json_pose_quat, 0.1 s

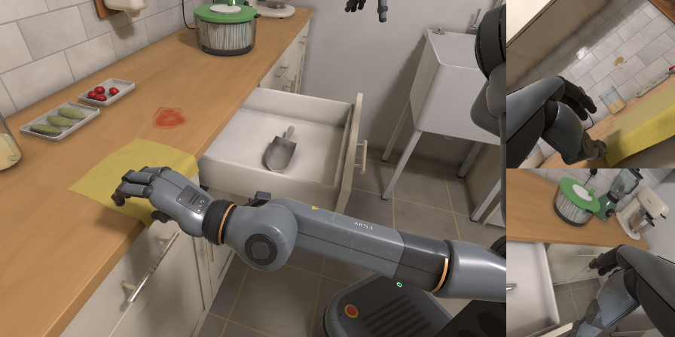R 530 17 393, 0 0 -100, 100 0 0, 96, tips 17 -13 122, 29 106 124, 6 107 125, -18 107 121. L 263 676 204, 59 55 -59, -43 -41 -80, 44, tips 16 -16 124, 26 -77 125, 6 -76 125, -15 -76 121. Camera -120 679 570, 68 -36 -64, -44 -90 3
{"right": {"position": [0.530, 0.017, 0.393], "rotation": [0.000, 0.707, 0.707, 0.000], "gripper": 0.096, "thumb": [0.017, -0.013, 0.122], "index": [0.029, 0.106, 0.124], "middle": [0.006, 0.107, 0.125], "ring": [-0.018, 0.107, 0.121]}, "left": {"position": [0.263, 0.676, 0.204], "rotation": [0.413, -0.820, 0.353, -0.179], "gripper": 0.044, "thumb": [0.016, -0.016, 0.124], "index": [0.026, -0.077, 0.125], "middle": [0.006, -0.076, 0.125], "ring": [-0.015, -0.076, 0.121]}}

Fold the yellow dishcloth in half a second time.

{"left": {"position": [0.256, 0.669, 0.186], "rotation": [0.437, -0.810, 0.342, -0.188], "gripper": 0.045, "thumb": [0.017, -0.016, 0.123], "ring": [-0.016, -0.077, 0.121]}}
